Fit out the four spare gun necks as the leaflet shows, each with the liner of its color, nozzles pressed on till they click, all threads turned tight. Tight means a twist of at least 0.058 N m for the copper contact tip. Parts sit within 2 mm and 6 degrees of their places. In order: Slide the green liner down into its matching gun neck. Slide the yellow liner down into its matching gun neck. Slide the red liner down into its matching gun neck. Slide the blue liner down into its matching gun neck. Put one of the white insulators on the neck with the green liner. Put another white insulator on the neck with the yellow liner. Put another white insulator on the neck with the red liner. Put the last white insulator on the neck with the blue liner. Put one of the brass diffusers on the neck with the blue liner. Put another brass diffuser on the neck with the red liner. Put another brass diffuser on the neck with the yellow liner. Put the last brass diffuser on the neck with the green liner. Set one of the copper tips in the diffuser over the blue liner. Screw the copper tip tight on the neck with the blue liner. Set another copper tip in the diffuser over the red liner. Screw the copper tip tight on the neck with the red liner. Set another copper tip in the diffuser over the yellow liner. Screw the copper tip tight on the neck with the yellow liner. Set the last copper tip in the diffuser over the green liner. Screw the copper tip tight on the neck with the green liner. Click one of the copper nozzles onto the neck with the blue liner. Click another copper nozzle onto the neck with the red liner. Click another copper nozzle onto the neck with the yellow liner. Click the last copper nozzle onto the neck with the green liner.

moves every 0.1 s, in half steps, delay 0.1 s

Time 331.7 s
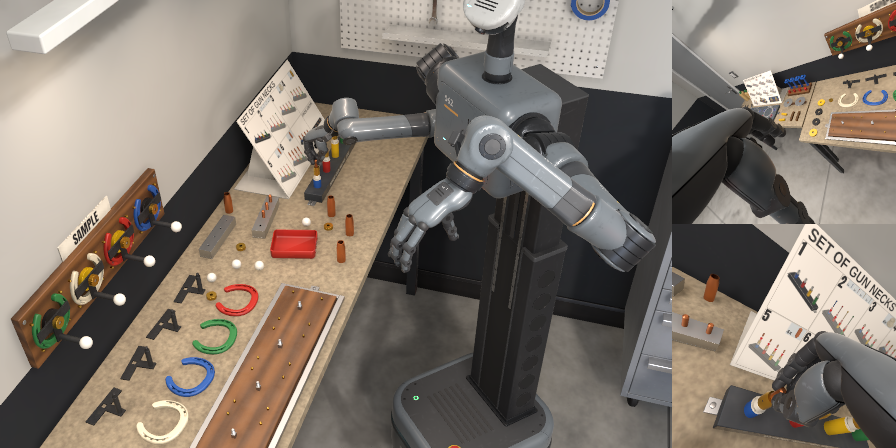C539 R478836740499600498425500566000t517537623i524556625m506545621r486543556e588792721 L536726506500600500590500544096t517513622i529394623m506393625r482393621e629734516

R499498499503606500500e410540459
R499498499503604500500t504516494i499487495m500498499
R499498499501584499500t502507498i500495498m500499499
R499498499501556499500t500500499i500501500m500501500e440512470
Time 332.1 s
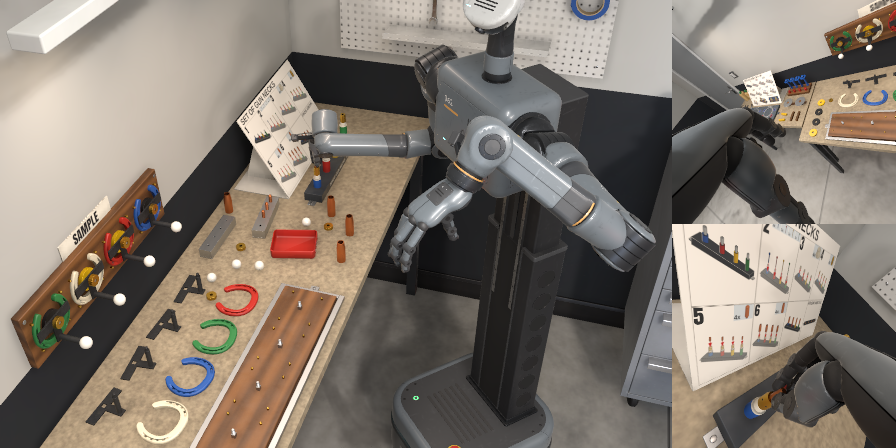C539 R478836740498600499495501600000t517537623i524556625m506545621r486543556e570802709 L536726507500600500590500544096t517513622i529394623m506393625r482393621e629734516

R500498500501528499500t500499500i500501500
Rt500498500i500501500m500502500
Rt500498500i500502500m500503500
Rt500496500i500505500m500506501r500500501
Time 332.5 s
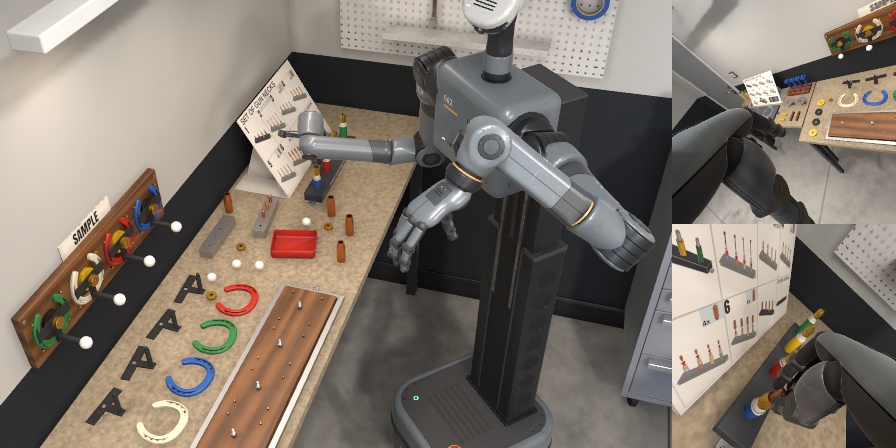C539 R478836740499600500522500598000t516535623i524558625m506546621r486543556e562803705 L536726507500600500590500544096t517513622i529394623m506393625r482393621e629734516

Rt501493500i501507499m500514502r500499505
R499500499500494500500m500513503
R500500500500482500500t500498501i500503500m500510503r500499505
R501500501500460500500r500499505
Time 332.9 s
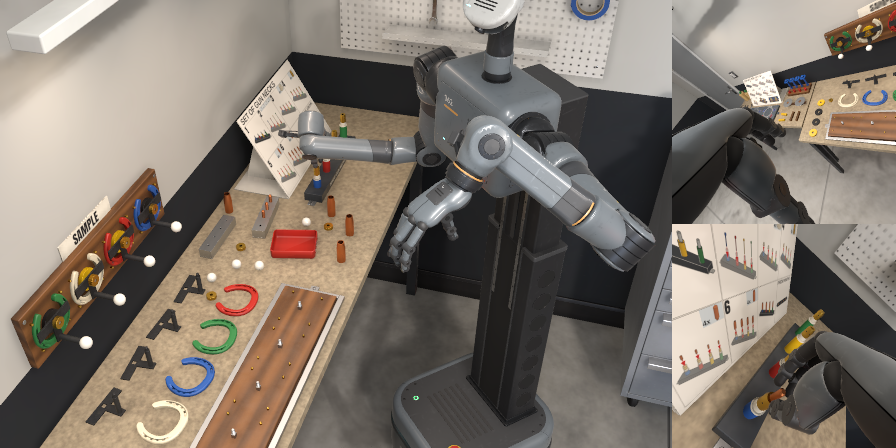C539 R478836740499600500520500598016t517529623i525564624m506559623r487542560e562803705 L536726507500600500590500544096t517513622i529394623m506393625r482393621e629734516

R501498501500428500500t500502500m500502501r500499505
R501498501500404500500t500501500i500499500m500501500e591462566
R501498501500396500500m500501500
R500500500500392500500
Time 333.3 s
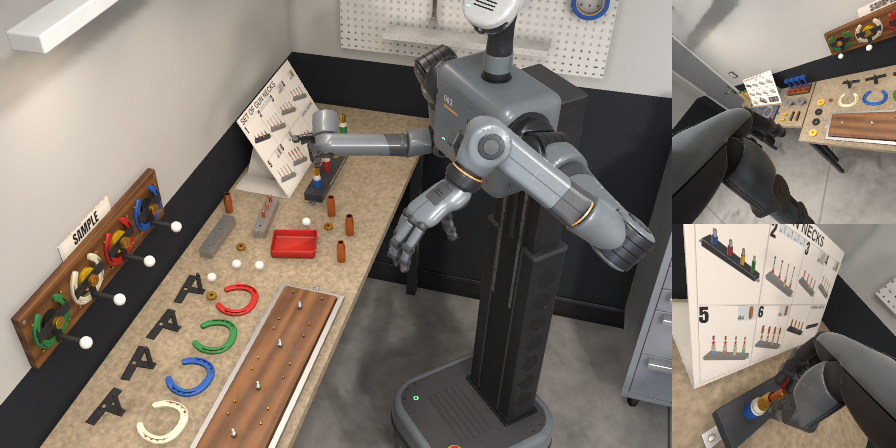C539 R478836740499600500471499596018t517529624i525565625m506563625r487540566e576799714 L536726506500600500590500544096t517513622i529394623m506393625r482393621e629734516

R499500499499392499500e569420587
R499500499499392499500
R499500499497392500500
R500498500499398501500e495368609
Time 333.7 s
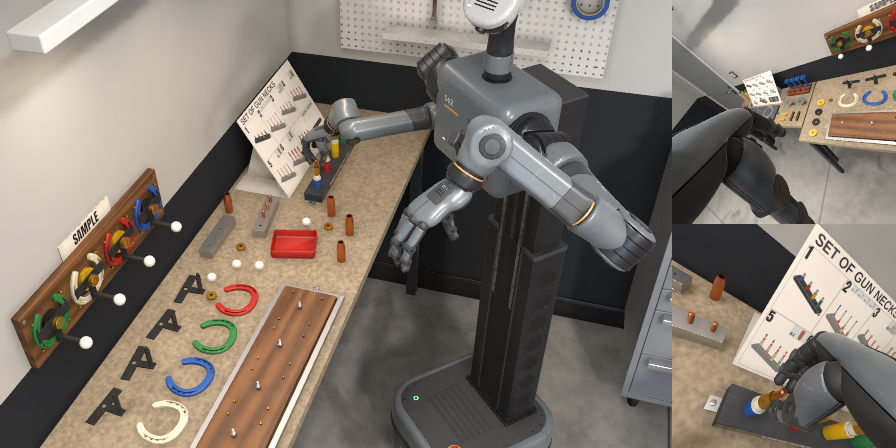C539 R478836740501600501411500545018t517529624i525564625m506564625r487540566e590782733 L536726507500600501590500544096t517513622i529394623m506393625r482393621e629734516

R500498500499414501500
R499500501497428500500
R499500501497434500500e442398555
R499500501499436499500e449444529
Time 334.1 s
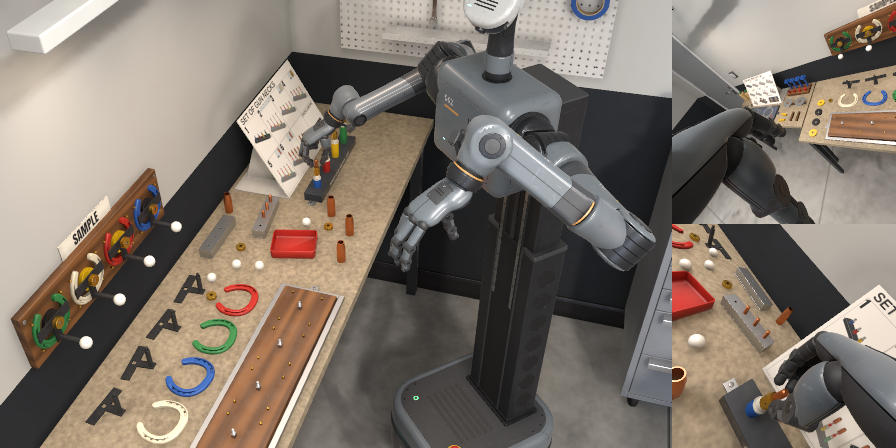C539 R478836740500600501402500480018t517529624i525564625m506564625r487540566e585755754 L536726507500600500590500544096t517513622i529394623m506393625r482393621e629734516

R499498501499436499500e460488512
R497496500499432499500e471534496
R500498500500420500500e467562486
R501500499499404499500
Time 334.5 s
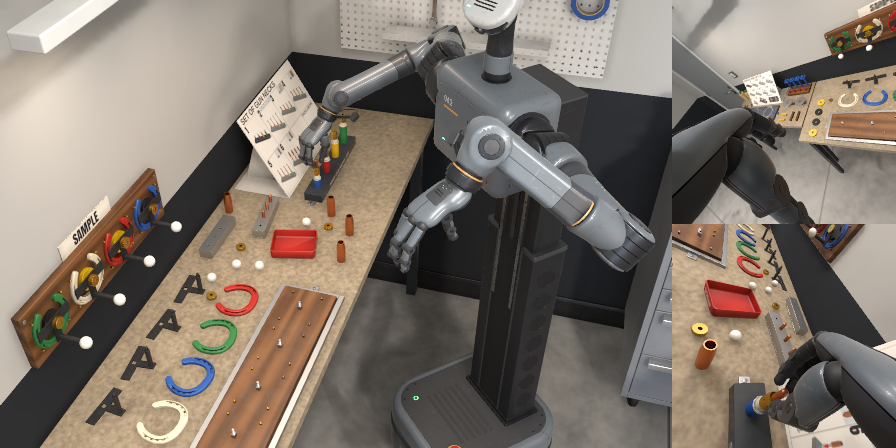C539 R478836741500600501423500437018t517529624i525564625m506564625r487540566e576751757 L536726507500600500590500544096t517513622i529394623m506393625r482393621e629734516

R499500499499394499500
R496498499499392499500
R497500500500392497500
R499498501500394497500t500502500i500498500m500499500
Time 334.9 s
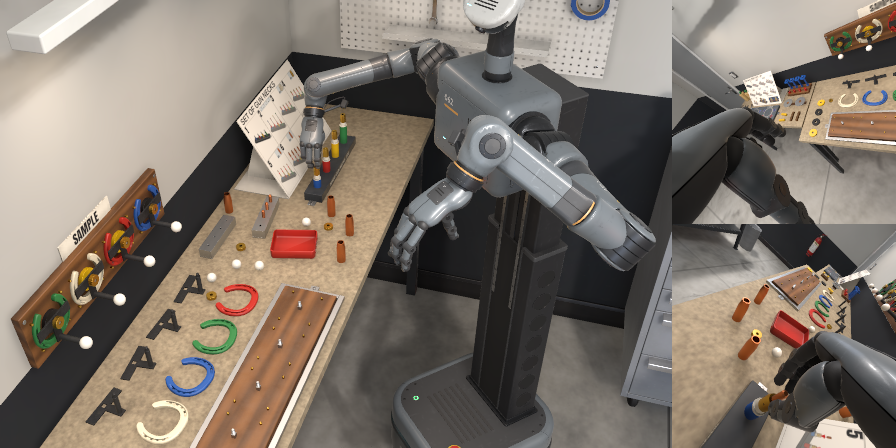C539 R477836740499600500488500401018t517529624i525564625m506564625r487540566e560758756 L536726507500600500590500544096t517513622i529394623m506393625r482393621e629734516

R500498503501394499500t500506500i499494500m500495500
R501498501501392499500
R501498501503392497500t500505500i499494500m500495500
R499500501504394498500t500500499i499494500m500495500e444482487
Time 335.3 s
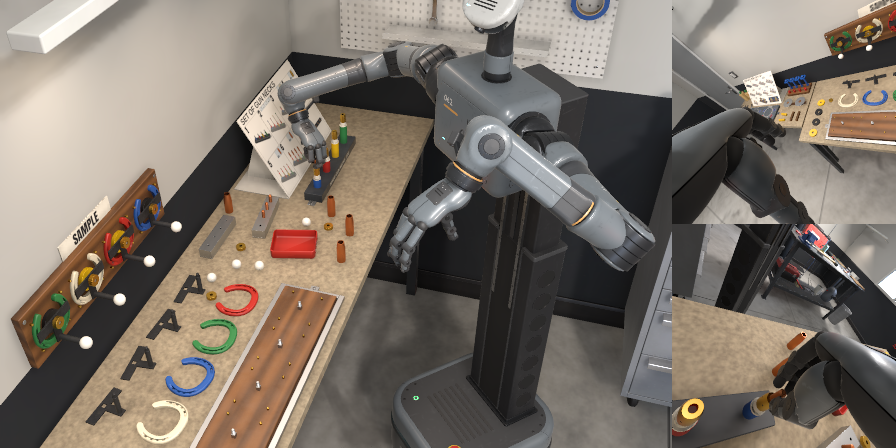C539 R477836740499600499563500422011t517533624i525559625m506560625r487540566e542758752 L536726507500600500590500544096t517513622i529394623m506393625r482393621e629734516

R500500500503394500500i499494500m500495500e453462495
R500498500501394499500t500499500i500498500m500495500
R500498500501426499500t500503499i500496498m500499499e477472498
R500500500501468499500t501511498i499492497m500497498r500500498
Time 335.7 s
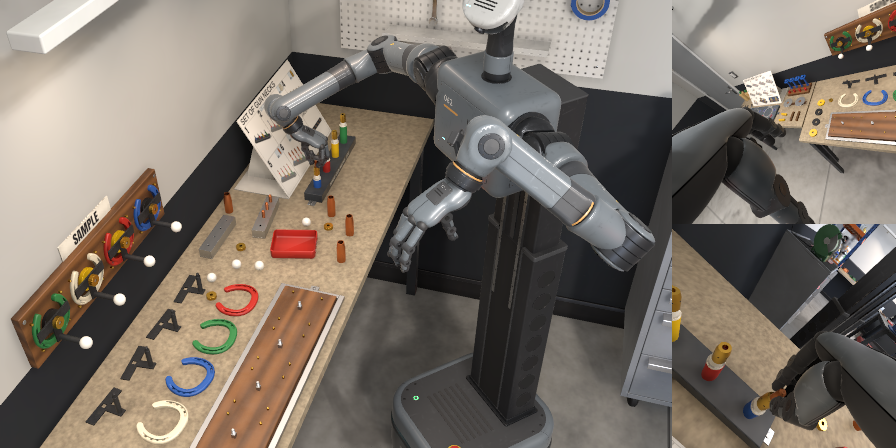C539 R478836740499600500600501492006t517533623i524556626m506554625r487540566e532752751 L536726507500600500590500544096t517513622i529394623m506393625r482393621e629734516

Rt502518494i499488495m500494496r500500497
R499500501500500500500t502513496i499490497m500496498r500500497
R500500500500502500500t501507498i499492497m500501500r500500497
R500498500501532501500t502506498r500500497
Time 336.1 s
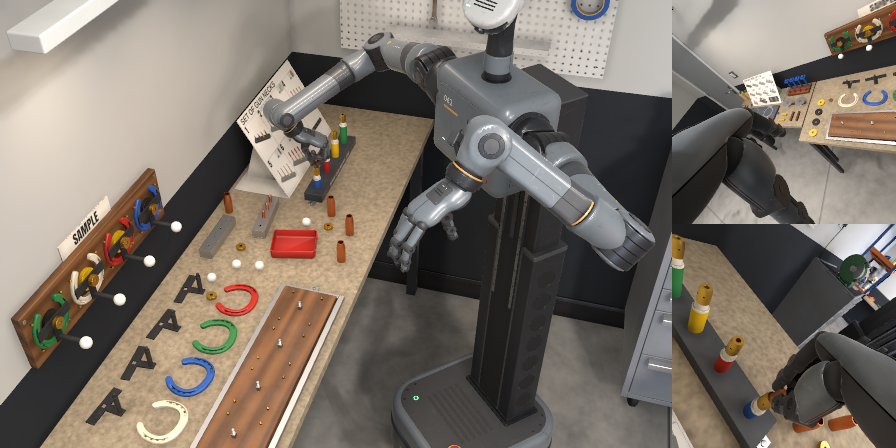C539 R477836740500600500600500506000t516536623i524556625m506549621r487540564e530750751 L536726507500600500590500544096t517513622i529394623m506393625r482393621e629734516

R501500501501576501500r500500497
R501500501499600501500t502507498r500500497
R501500501499606501500t503510497i499492497m500499500
R501500501500606500500t504513496i499491497m500498499r500501498
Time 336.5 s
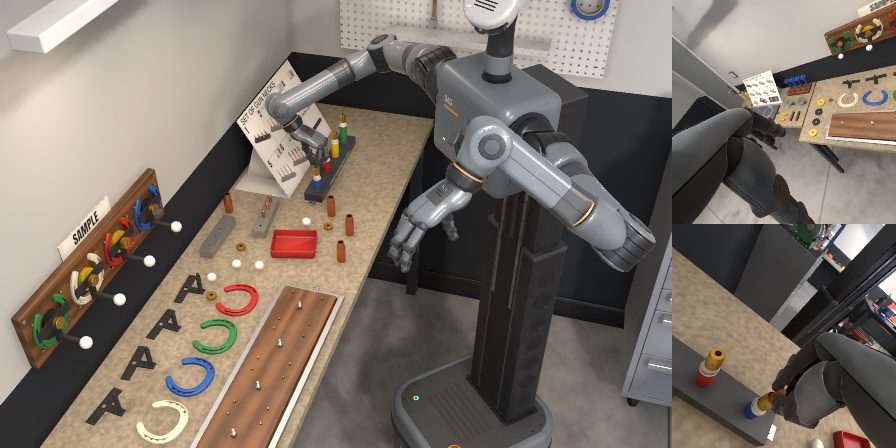C539 R477836740499600500591501460002t515535623i524555625m506552622r487540560e533752752 L536726506500600500590500544096t517513622i529394623m506393625r482393621e629734516

R503500500500606500500t504515495i499490496m500497498r500501498e553490521
R503500500500606500500t505516494i499489495m500497498
R504500498500606500500t505518494i499488495m500497499r500501499
R504500498499606501500t506518493i499488495e587484520
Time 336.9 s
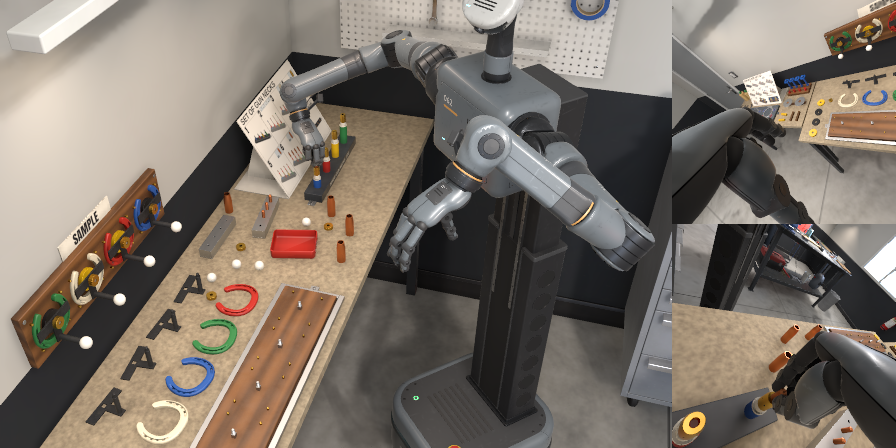C539 R477836740500600500534500406000t515536623i524554625m506549621r487541557e545751756 L536726507500600500590500544096t517513622i529394623m506393625r482393621e629734516

R504500498500606503500r500501499
R506500497501606501500e586466513
R506500497501604501500e580468507
R504500496501590501500
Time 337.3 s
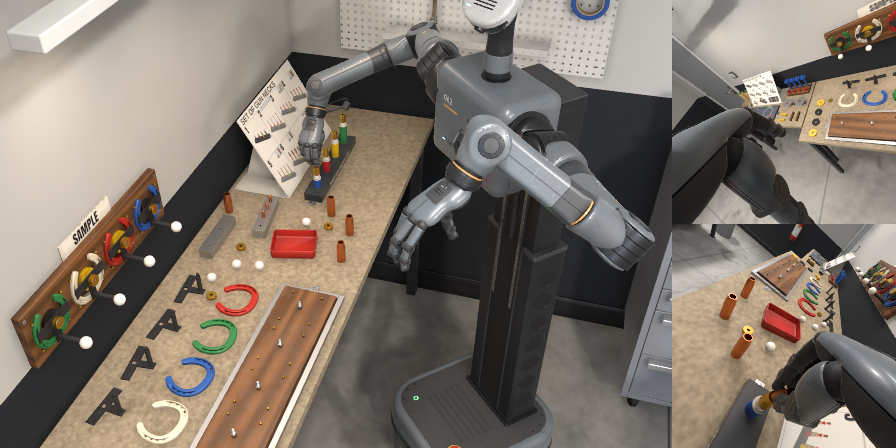C539 R477836741500600500455500411000t514538622i524555625m506548621r486543556e563746759 L536726507500600500590500544096t517513622i529394623m506393625r482393621e629734516

R504500496500570503500e536466503
R504500496500556503500t507516494i499485494e531488498
R503498494501554501500e555534487
R501498496501558501500e582598463
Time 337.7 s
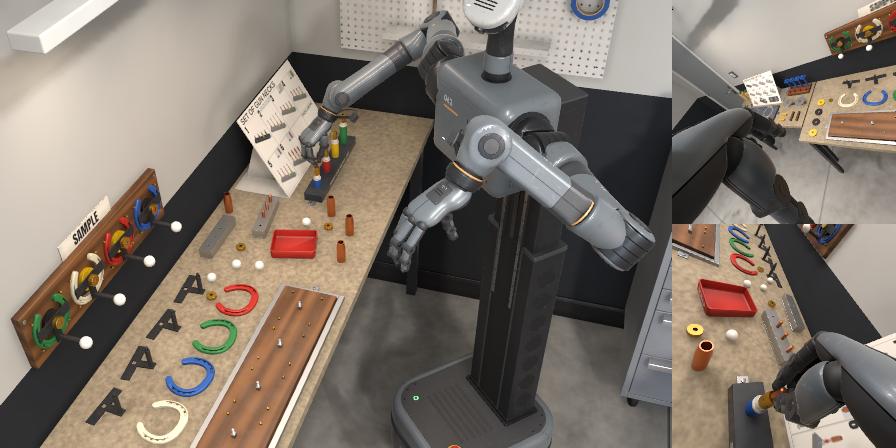C539 R477836741500600500414500450000t515538622i524555625m506548621r486543556e573740760 L536726507500600500590500544096t517513622i529394623m506393625r482393621e629734516

R500498494500564503500e588634439
R501496496500568503500
R500496497501580501500
R498498496504594501500
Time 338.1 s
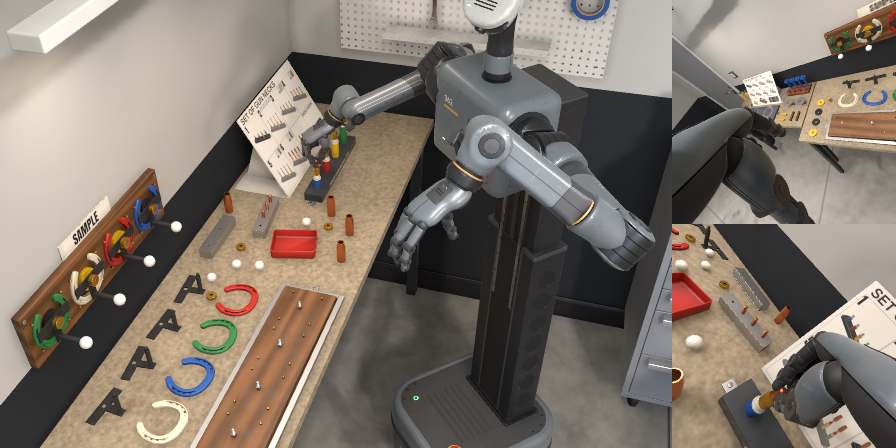C539 R478836741500600498400499495000t515538622i524556625m506548621r486543556e589763749 L536726507500600500590500544096t517513622i529394623m506393625r482393621e629734516

R500498497504604501500
R499498499503608500500
R499498499503608500500e440586405
R499498499503606500500e424566426
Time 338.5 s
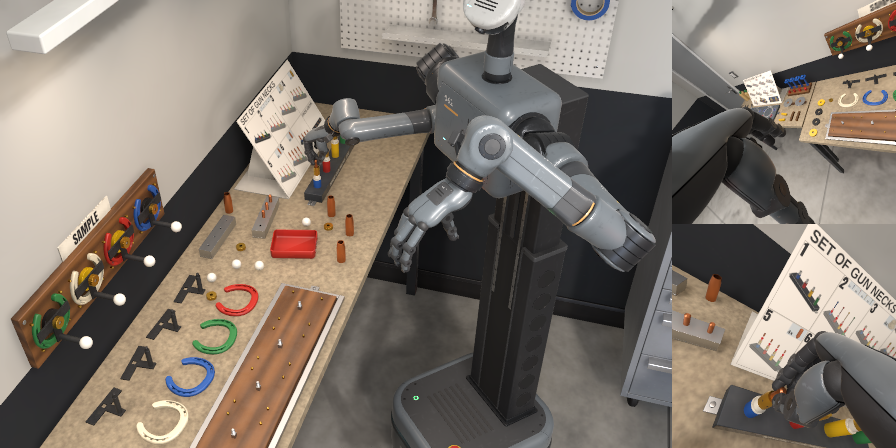C539 R478836740499600499424500565000t516538622i524556625m506548621r486543556e588790725 L536726506500600500590500544096t517513622i529394623m506393625r482393621e629734516

R499498499500606500500e411552438
R499498499500606500500t506514495i499487495e400538450
R499496499501586499500t503507498i499494498
R499496499503556497500t500499500i500501500m500501500
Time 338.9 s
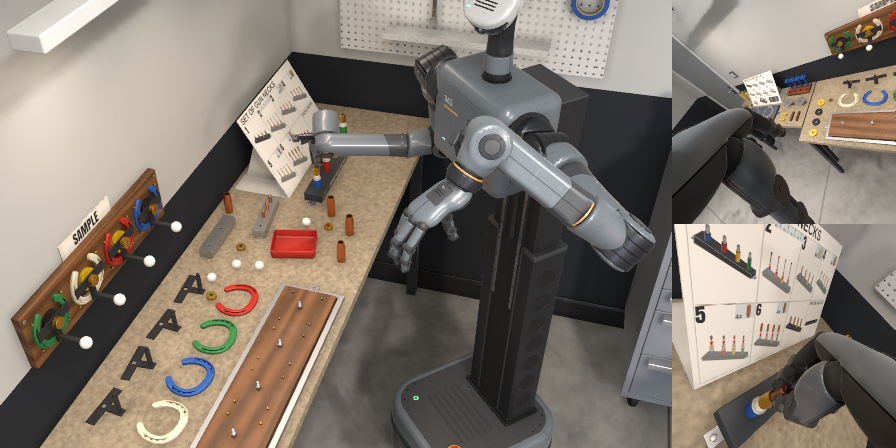C539 R478836740498600499494501600000t516537622i524556625m506547621r486543556e571801711 L536726506500600500590500544096t517513622i529394623m506393625r482393621e629734516

R500496500501530499500
R500498500t500499500i500501500m500502501
Rt500499500i500502500m500503501
Rt500497499i500504499m500505500
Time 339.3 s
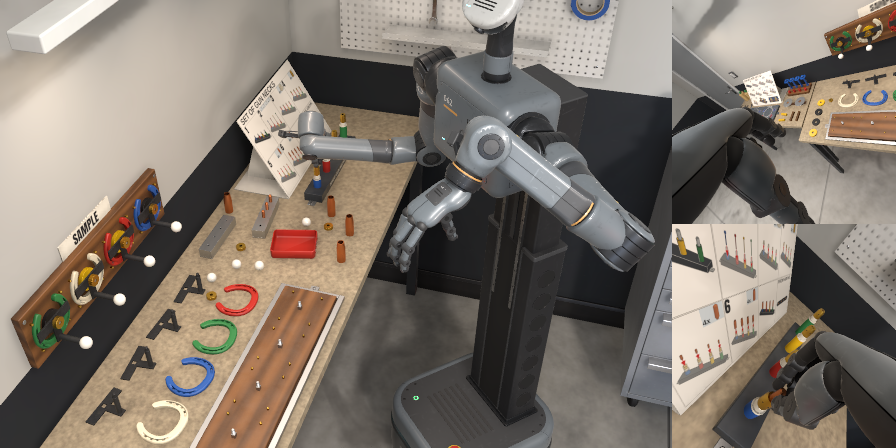C539 R478836740499600500521500598002t516535623i524558626m506548621r486543556e562803706 L536726507500600500590500544096t517513622i529394623m506393625r482393621e629734516

Rt501492500i501508499m500511502r500498504
R500500500500496500500t501493501i501506500m500511503r500499505
R500500500500482500500t501497501i500503500m500509502r500499505e519494517
R500498500500460500500t500501501m500505501r500499506
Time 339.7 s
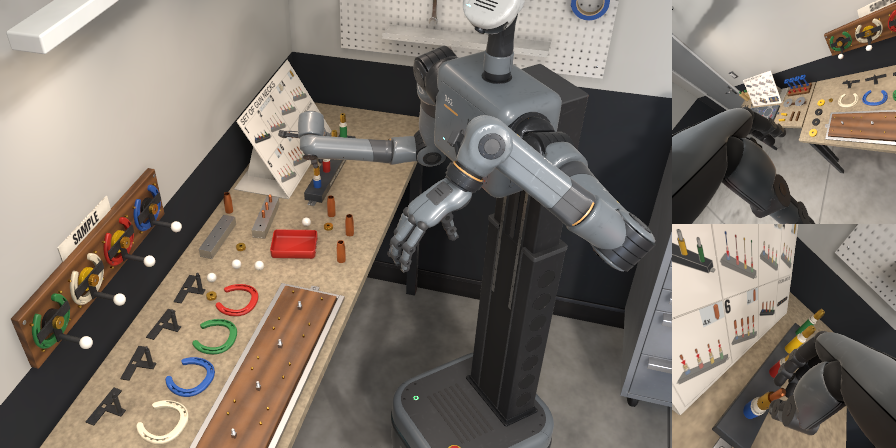C539 R478836740499600500520500598017t516529623i525564625m506559623r487541560e562803706 L536726507500600500590500544096t517513622i529394623m506393625r482393621e629734516

R501498501500428500500r500499505
R503500503500404500500e591460566
R501500501500394500500r500500502
R500500500500394500500e583430581
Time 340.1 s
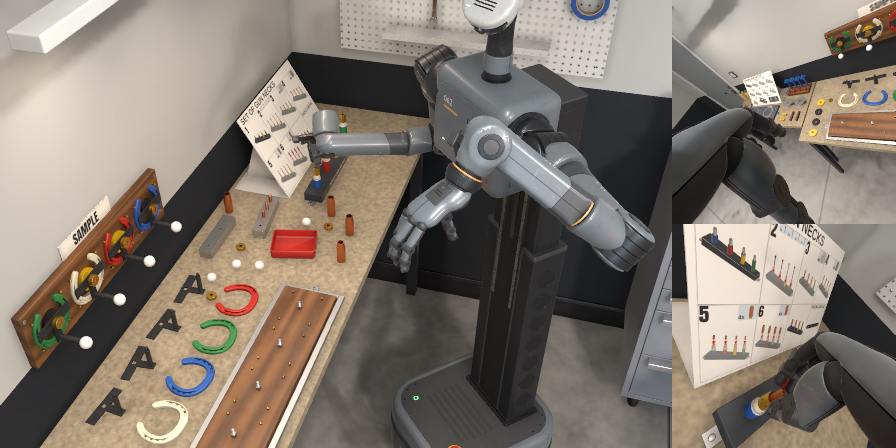C539 R478836740500600500471500596018t517529624i525564625m506564624r487540566e576798716 L536726506500600501590500544096t517513622i529394623m506393625r482393621e629734516

R499500499500392500500
R499500499499392499500
R500498500497392500500
R499498501497398500500e491364608
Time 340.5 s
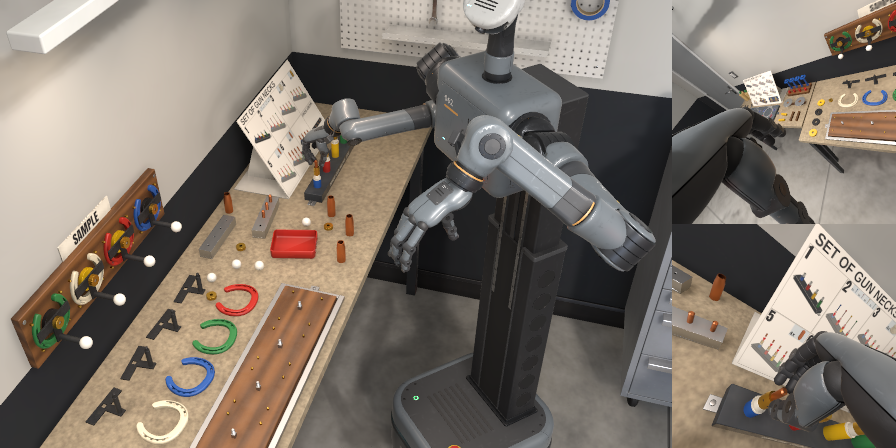C539 R478836740500600501411500545018t517530624i525564625m506564624r487540567e590781734 L536726507500600500590500544096t517513622i529394623m506393625r482393621e629734516

R499498501499414501500
R500500500497428500500
R500500500497434500500
R497500500499442499500e411384541
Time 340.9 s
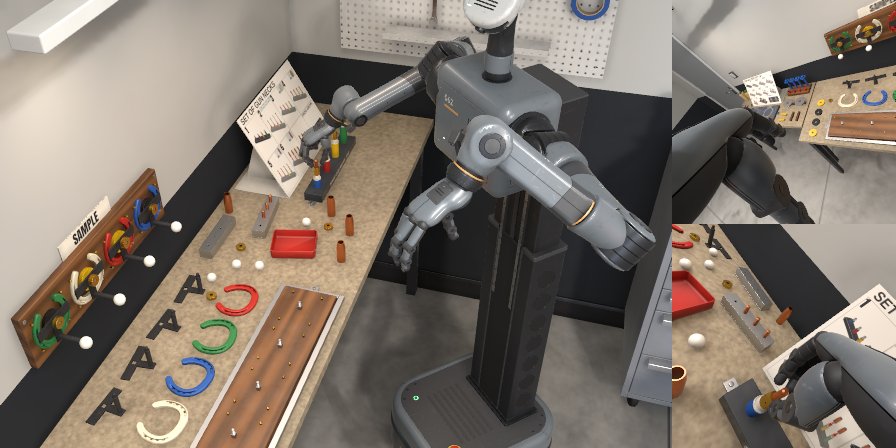C539 R478836741500600500402500480018t517530624i525564625m506564624r487540567e584753755 L536726507500600500590500544096t517513622i529394623m506393625r482393621e629734516

R496500502500448500500e439446517
R497498500500450500500e482520499
R500496500499450499500e507564490
R500498500499436499500
